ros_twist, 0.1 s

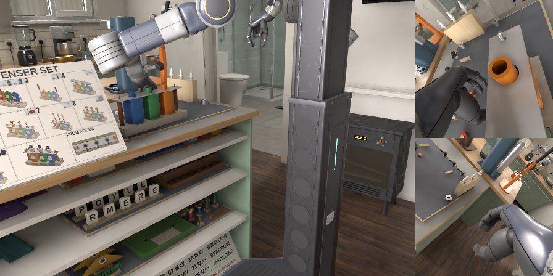R 388 -375 1146, 0 0 -100, 97 26 0, 34, tips 15 22 124, 24 72 126, 6 71 125, -10 40 66, -21 39 59. L 530 121 935, -1 0 -100, -50 87 1, 37, tips 14 -20 124, 24 -73 125, 6 -72 125, -10 -40 66, -22 -39 60. Base. Camera -580 916 1247, 67 -67 -32, -71 -70 -3

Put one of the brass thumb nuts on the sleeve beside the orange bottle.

right_twist: {linear: {x: 0.000, y: 0.000, z: 0.000}, angular: {x: 0.00, y: 0.00, z: 0.00}}
right_gripper: {position: 0.034}
right_thumb: {thumb_x: 0.000, thumb_y: 0.000, thumb_z: 0.000}
right_index: {index_x: 0.000, index_y: 0.000, index_z: 0.000}
right_middle: {middle_x: 0.000, middle_y: 0.000, middle_z: 0.000}
right_ring: {ring_x: 0.000, ring_y: 0.000, ring_z: 0.000}
right_little: {little_x: 0.000, little_y: 0.000, little_z: 0.000}
left_twist: {linear: {x: -0.002, y: 0.000, z: -0.008}, angular: {x: 0.00, y: 0.00, z: 0.00}}
left_gripper: {position: 0.037}
left_thumb: {thumb_x: 0.000, thumb_y: 0.000, thumb_z: 0.000}
left_index: {index_x: 0.000, index_y: 0.000, index_z: 0.000}
left_middle: {middle_x: 0.000, middle_y: 0.000, middle_z: 0.000}
left_ring: {ring_x: 0.000, ring_y: 0.000, ring_z: 0.000}
left_little: {little_x: 0.000, little_y: 0.000, little_z: 0.000}
cmd_vel: {linear: {x: 0.000, y: 0.000}, angular: {z: 0.00}}
